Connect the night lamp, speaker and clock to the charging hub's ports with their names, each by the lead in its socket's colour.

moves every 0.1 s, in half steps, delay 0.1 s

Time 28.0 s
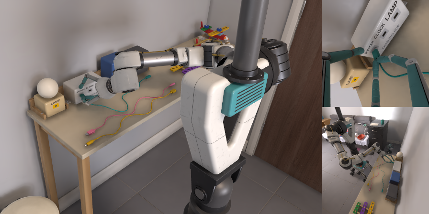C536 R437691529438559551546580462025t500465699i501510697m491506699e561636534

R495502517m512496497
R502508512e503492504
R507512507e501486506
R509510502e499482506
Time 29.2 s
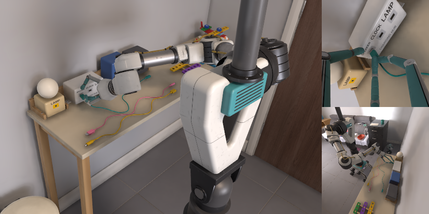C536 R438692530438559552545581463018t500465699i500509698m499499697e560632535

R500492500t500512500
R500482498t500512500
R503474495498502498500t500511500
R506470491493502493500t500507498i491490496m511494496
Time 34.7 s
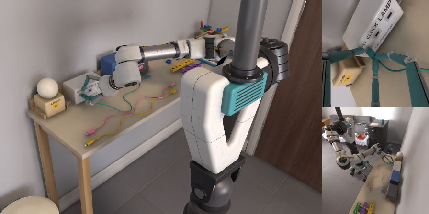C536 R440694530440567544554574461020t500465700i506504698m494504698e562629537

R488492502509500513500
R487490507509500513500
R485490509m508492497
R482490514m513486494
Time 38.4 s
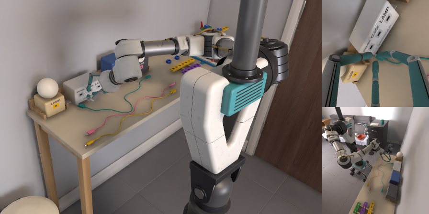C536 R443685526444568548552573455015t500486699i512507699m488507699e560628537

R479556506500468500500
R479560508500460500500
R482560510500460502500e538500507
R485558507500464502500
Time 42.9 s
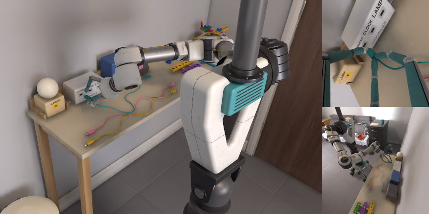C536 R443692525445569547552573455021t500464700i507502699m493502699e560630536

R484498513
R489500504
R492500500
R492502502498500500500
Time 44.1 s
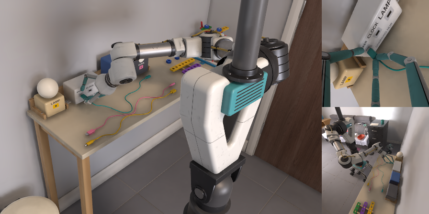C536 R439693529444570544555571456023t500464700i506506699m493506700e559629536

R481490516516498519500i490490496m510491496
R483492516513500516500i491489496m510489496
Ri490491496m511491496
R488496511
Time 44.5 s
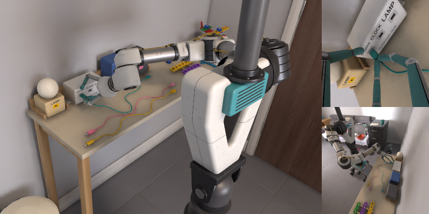C536 R438692530438562548549579462026t500464700i505510699m493508700e561631536

R496500503
R500502500
R504504497
Ri490494496m511495496
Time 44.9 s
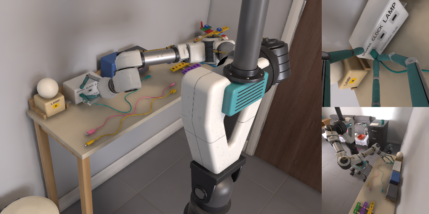C536 R438692530436560549547580463024t500464700i506508699m492506700e562632535

R502498498i491496497
Rm511498497
hold
Ri492496497
R500498500
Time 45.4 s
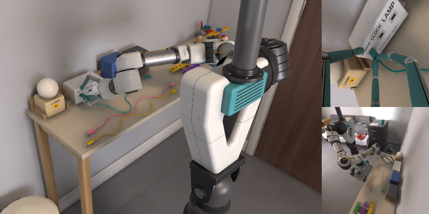C536 R438692530436559550546581464022t500464700i506506699m493504700e562633535

Rt500506500i501499500m501499499
Rt500511500
R505490497t500512500i501499500
R518476488t500512500
R536464495498504498500e523478514
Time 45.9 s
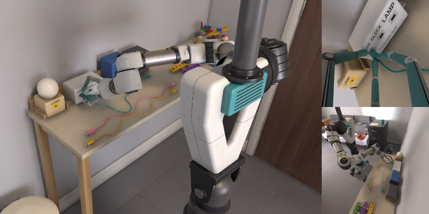C536 R438692530436559550546581464015t500476700i507505699m492504700e562633535

R555458509495512495500t500505498i491494497m510495497e530472517
R566462536493524493500t500505500i505502500m495503500e532470516
R571470559490536490500
R570478574487542488500
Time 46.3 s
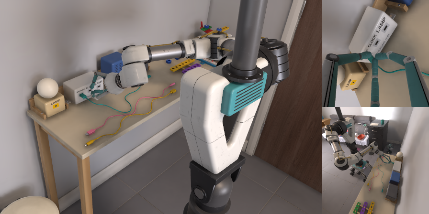C536 R447686533441562553545579458008t500484699i508504699m493503699e567629538

R569486582487546486500
R568490584487546488500
R568492586488546490500
R568494586491546494500e520486506
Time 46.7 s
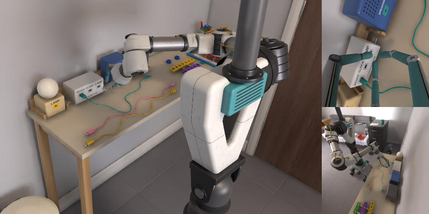C536 R460685547460569560537572442014t500486700i512506699m488506699e570626539

R568496586491546496500
R568498586493548495500
R569500588495548497500
R568504586500548498500
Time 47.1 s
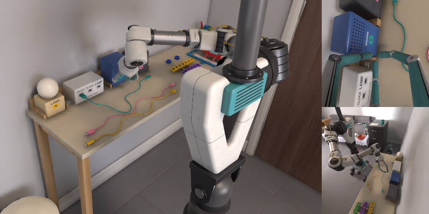C536 R472685562478573564523568430014t500486700i512507699m488507699e573625540

R568510586502546500500
R568516584504546499500
R565520583506546501500e502500500
R558526576508546500500e486488503
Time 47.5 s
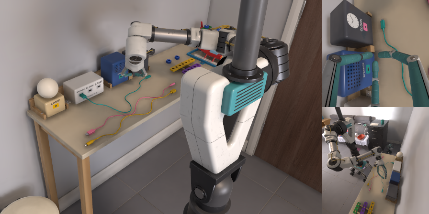C536 R484687577496573568504568427014t500486700i512507699m488507699e575625540

R550528568512548498500e468476504
R538530556512544498500e454474503
R523530542510538498500e445480499
R513524526508528498500e455486497
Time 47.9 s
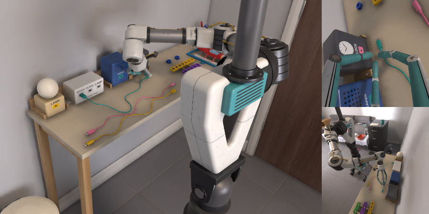C536 R493692588514569571486572432014t500486700i512507699m488507699e572622541

R507514513
hold
hold
hold
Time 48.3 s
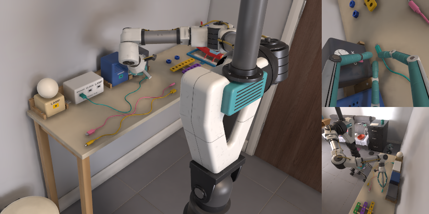C536 R495695591522568570480574435014t500486700i512507699m488507699e566620540

hold
R503506505500502500500e492494502
R507516513500506500500e486490501
R510526518500510500500e483496497
R509530516500510500500
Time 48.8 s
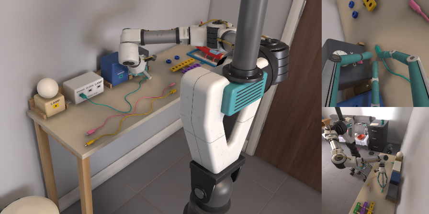C536 R496696592523568570479574436014t500486700i512507699m488507699e565619540

R508530511
R503528505
R500520502
hold
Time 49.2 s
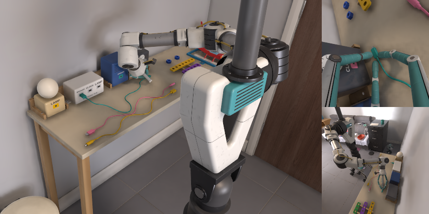C536 R497702594526568569477574436014t500486700i512506699m488506699e563621540

R502502498
Ri500502501m499502501
Ri500503501m499503501
Ri500504501
Rt500487500i482494495m517493496
hold
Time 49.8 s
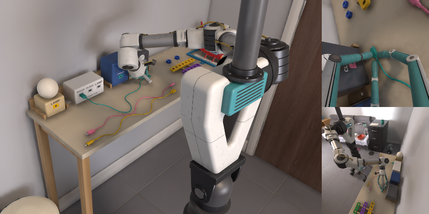C536 R497702594525567569477574437013t500486700i512505699m489505699e563621539

Rt500488500m514494496
Ri489499497m511499497
Rm511501497
hold
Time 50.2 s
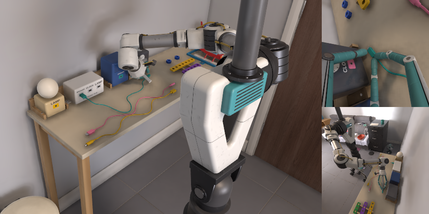C536 R497703594525568569477574437014t500471700i506501698m494500699e563621539

hold
hold
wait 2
R500482498
R499468496
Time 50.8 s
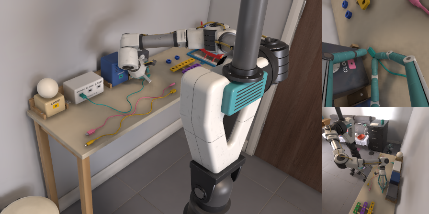C536 R497703594525568569477574437015t500471700i506502699m494501699e563621539

R500454492498492500500
R499448486494482501500
R500450480490470502500
R499452474486462503500
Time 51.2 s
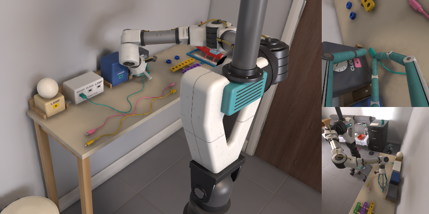C536 R497697594523568569479573435015t500471700i506502699m494502699e566618541

R498456468486456503500
R497460464486454503500
R496462460490454500500
R496466458490454500500
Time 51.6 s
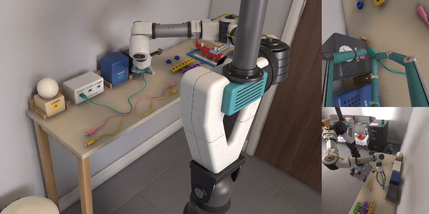C536 R495691589506574567494568427015t500471700i506502699m494502699e578613543

R493470456494454499500
R493476454496454499500
R491480453498452500500e561480498
R491486453500452500500
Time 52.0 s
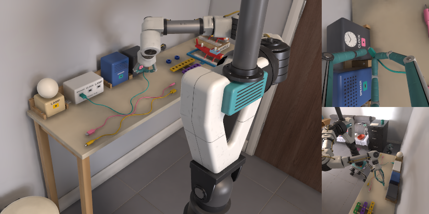C536 R493686582489576564513565425015t500471700i506502699m494502699e588610543

R490494451502452502500
R492502451505454503500
R493508453507454505500
R493514453509454506500
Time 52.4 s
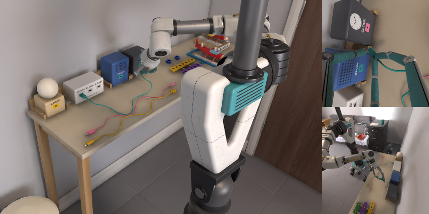C536 R491685575472576559532565432015t500471700i506502699m494502699e597608542

R488518458512454508500
R482522463512454510500
R475522478510458510500
R470522492508466509500
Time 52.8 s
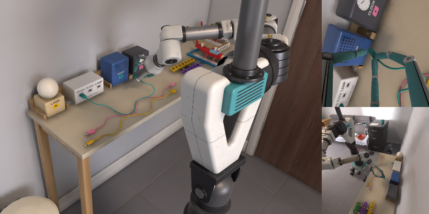C536 R488688568455571554546570446015t500471700i506502699m494502699e605609541

R467518509505478505500e498504500
R468516514503488504500e482504504
R478510513
hold
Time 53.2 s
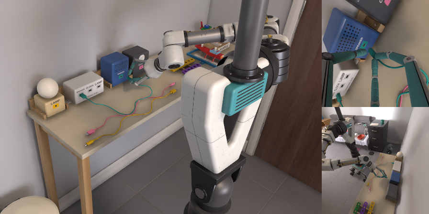C536 R482691568444567549551574456015t500471700i506502699m494502699e606610540

R496498501
hold
hold
hold
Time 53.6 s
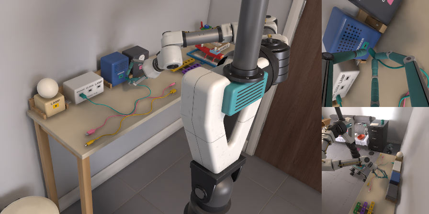C536 R481692569444567548551574456015t500471700i506502699m494502699e604611540

R493498507500488498500
R487498515500478498500
R484498520
R486498513500488500500
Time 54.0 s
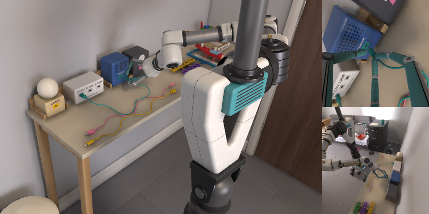C536 R479692570442568546553574458015t500471700i506502699m494502699e605610540

R489500504
R492502500
R494502499
R494502499
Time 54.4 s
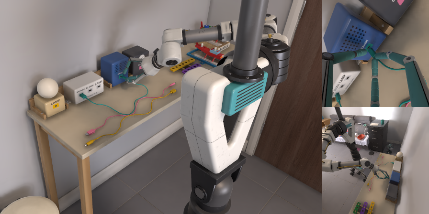C536 R477692572440568542555574461015t500471700i506502699m494502699e604609541

R494502501
R492502502
R493498504503502504500
R493492504505504507500
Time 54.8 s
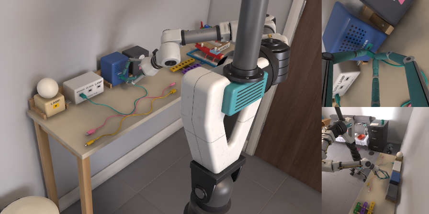C536 R476693572440568542555574461014t500471700i506502699m496504699e603610541

R491488506508506511500m509496497
R489488506509506513500m508494497
R487488507509506513500i490498497m507491497
R485492507508506511500i492500498m507494497
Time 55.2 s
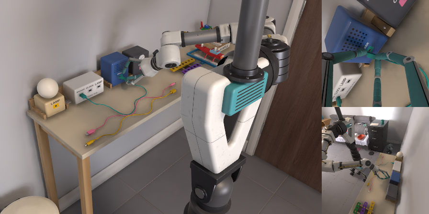C536 R475692573438564546551577462014t500471700i503501698m498507699e603612541

R487490507i495503499
R487492507
hold
R493496504t500495501
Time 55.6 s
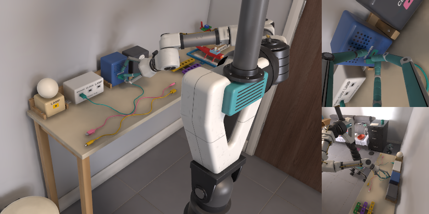C536 R473691575437559549547580464012t500474699i498496695m500507699e602614540

R499500496t500490502
R504504491t500486502e504498499
R510506488t500483503e508498498
R510502488t500484503e510498498
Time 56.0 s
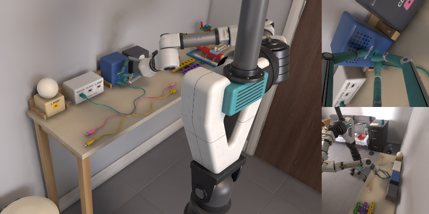C536 R474691575437559550547581463013t500472699i498496695m500507699e602614540

R506498491t500489502e510500498
R503496493t500496500e506500499
Rt500505499e504498499
Rt500514497
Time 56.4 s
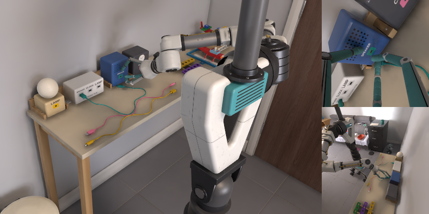C536 R475692574437559550547581464020t500462701i498496695m500507699e603614540

Rt500513497
Rt500504499
Rt500497501
R502498498500498500500t500500501i514511504m488500501
R505498495500492500500t500507500
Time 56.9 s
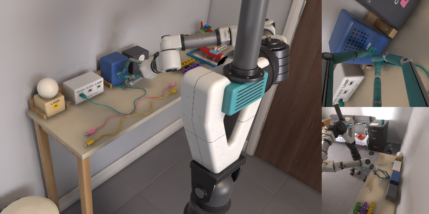C536 R475692574436559550547581464012t500473699i498496695m500507699e603614540

R509496494497484496500t500512500
R511496494497474495500t500507500i504502501m497500500
R511496494496466493500t500505498i489494496m511493496
R513498493496460493500t500501500i501500500m500501500
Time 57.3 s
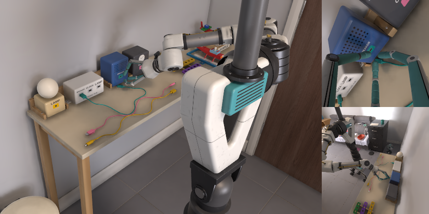C536 R476692573434561544550580466016t500483699i512507699m488507700e606612540

R513498493495460493500t500505499i495497498m505497498
R509498496495462493500t500514496i487493494m513493494
R506496499497468495500t500501501i504502501m496502501
R505496503499472496500i507505503
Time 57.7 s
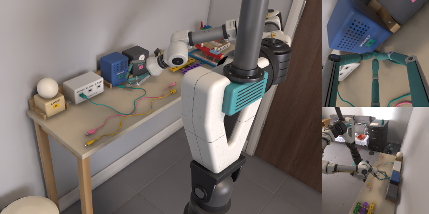C536 R477693570429565527561576476001t500490697i505502696m495502697e607604540

R504498501501474496500
R505500497501476496500
R505500493500482498500
hold
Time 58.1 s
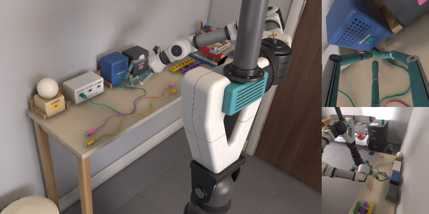C536 R478694571428568516566574485014t500486700i511507699m488507699e608604540

R500496492500494500500
hold
hold
hold
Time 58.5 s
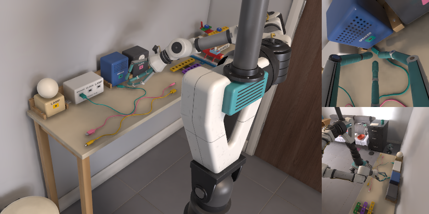C536 R479694570428568513567573488014t500486700i511507699m488507699e609607539

R488508500500494500500
R476518505500490500500
R467532509500484500500
R467536509500484502500
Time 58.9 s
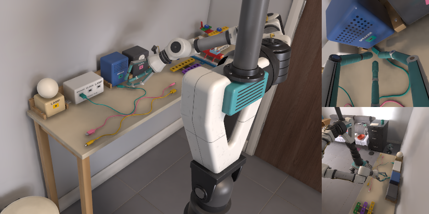C536 R477695571428568511567573490014t500486700i511507699m488507699e608609540

R476536505500488502500
R486530501
R494518499
hold
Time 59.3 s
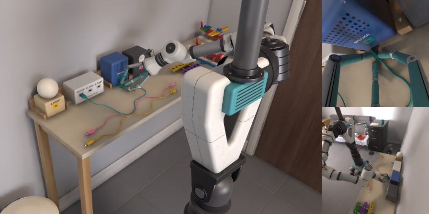C536 R473701572427568505568574495014t500486700i511507699m488507699e604617539

Rm500502501
Ri502503501
Rm500503501
Ri503504502m500504501
Rt500487500i484492496m518494495
